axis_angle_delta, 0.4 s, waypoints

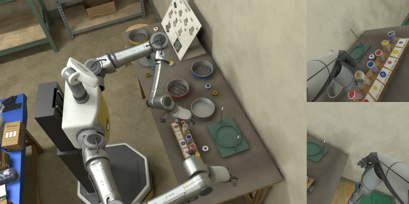R 623 -451 302, 0 0 -100, 100 0 0, 104, tips 9 -10 133, 25 112 135, 7 113 135, -11 113 131. L 541 -53 113, 0 1 -100, -97 23 0, 24, tips 15 -30 133, 26 -70 135, 6 -71 135, -11 -47 60. Base. Camera 428 -920 1597, -2 58 -81, 99 -10 -10

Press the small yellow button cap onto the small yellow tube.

right position: 0.0 0.0 0.0
left position: -0.1 0.0 -1.7; rotation: 0.60 0.80 0.03 0.2; gripper: 0.9; thumb: 0.0 -2.8 -1.0; index: -0.2 1.6 -0.5; middle: 0.0 1.4 -0.5; ring: 0.0 0.0 0.0
base: 0.0 0.0 0.0
